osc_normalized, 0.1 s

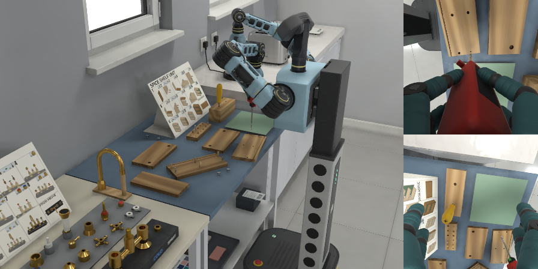R 473 -331 1144, 0 0 -100, -99 -14 0, 112, tips 19 -66 131, 19 66 131, -19 66 131, -19 -66 131. L 285 -93 1056, 1 -2 -100, 100 0 1, 15, tips 21 16 129, 19 -16 129, -19 -16 129, -19 19 130. Base. Camera -466 1940 1869, 41 -81 -43, -89 -45 0

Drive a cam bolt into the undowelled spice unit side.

[0.000, 0.000, 0.000, 0.000, 0.000, 0.000, -1.00, 0.000, 0.000, 0.000, 0.000, 0.000, 0.000, 0.000, 0.000, 0.000, 0.000, 0.000, 0.000, -0.005, -0.003, -0.031, 0.000, 0.000, 0.000, 1.00, 0.000, 0.000, 0.000, 0.000, 0.000, 0.000, 0.000, 0.000, 0.000, 0.000, 0.000, 0.000, 0.000, 0.000, 0.000]
